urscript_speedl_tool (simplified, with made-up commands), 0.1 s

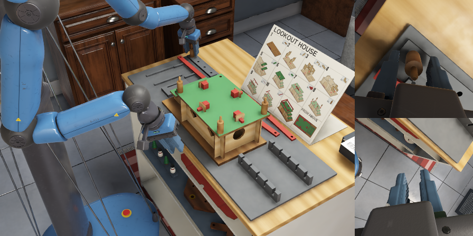R -44 854 872, 42 90 8, 89 -40 -21, 20. L 22 1007 1672, 11 98 18, 86 0 -51, 41. Base. Camera 1063, -3 65 76, 100 5 0

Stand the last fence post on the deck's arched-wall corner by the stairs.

right: speedl(in_tool([0.000, 0.000, 0.000, 0.00, 0.00, 0.00]), a=5)
right: rq_move(202)
left: speedl(in_tool([0.000, 0.000, 0.000, 0.00, 0.00, 0.00]), a=5)
left: rq_move(254)
set_base([0.000, 0.000, 0.00])
